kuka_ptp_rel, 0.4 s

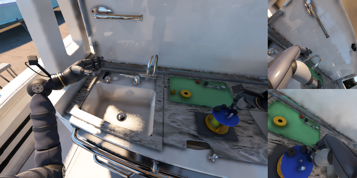R joints 98 84 -102 127 54 -70 68, 472 -371 118, 0 0 -100, 95 -31 0, 0, tips 25 54 117, 17 55 123, 6 45 62, -10 43 56, -22 42 51. L joints 15 14 21 118 80 -70 55, 521 204 255, 14 -99 7, -99 -13 8, 96, tips 15 12 123, 21 -106 124, 4 -106 125, -13 -107 122, -28 -104 102. Torso joints 730. Base. Camera 133 11 542, 69 8 -72, 12 -99 0

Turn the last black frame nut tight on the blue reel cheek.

R: PTP_REL {A1 -0.05, A2 -0.89, A3 0.21, A4 -0.41, A5 -0.09, A6 -0.45, A7 0.87}
R: SET_thumb({thumb_x -0.2, thumb_y 2.1, thumb_z -0.5})
R: SET_index({index_x -0.1, index_y -1.3, index_z -0.5})
L: PTP_REL {A1 0.06, A2 0.01, A3 -0.01, A4 -0.18, A5 0.02, A6 0.01, A7 -0.08}
SET_base({forward 0.0, left 0.0, turn_left -0.05})
